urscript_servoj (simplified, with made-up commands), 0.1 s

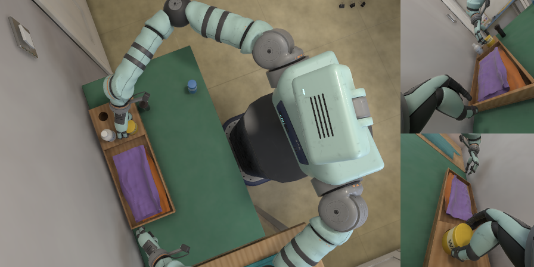R joints 66 65 -59 88 113 -58 -10, 574 -230 73, 0 0 -100, 58 82 0, 43, tips 13 10 105, 18 66 105, 3 65 105. L joints 61 43 -42 70 111 -58 -27, 637 131 72, 14 -24 -96, -47 84 -27, 7, tips 12 -26 105, 13 -53 105, 5 -37 63. Torso joints 224. Base. Camera 386 -3 1165, -4 -10 -99, -93 36 0
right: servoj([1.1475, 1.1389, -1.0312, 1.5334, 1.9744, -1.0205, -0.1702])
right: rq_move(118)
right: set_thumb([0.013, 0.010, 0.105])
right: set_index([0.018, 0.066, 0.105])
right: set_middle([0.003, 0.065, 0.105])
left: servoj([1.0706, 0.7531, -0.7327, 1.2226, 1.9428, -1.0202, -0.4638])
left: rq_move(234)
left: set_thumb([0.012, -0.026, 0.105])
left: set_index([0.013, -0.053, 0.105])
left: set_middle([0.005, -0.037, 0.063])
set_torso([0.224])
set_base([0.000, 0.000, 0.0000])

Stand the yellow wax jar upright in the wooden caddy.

right: servoj([1.1385, 1.1337, -1.0319, 1.5306, 1.9654, -1.0112, -0.1758])
right: rq_move(166)
right: set_thumb([0.014, 0.028, 0.102])
right: set_index([0.017, 0.054, 0.104])
right: set_middle([0.004, 0.059, 0.104])
left: rq_move(233)
left: set_thumb([0.012, -0.025, 0.105])
set_base([0.000, 0.000, -0.0002])
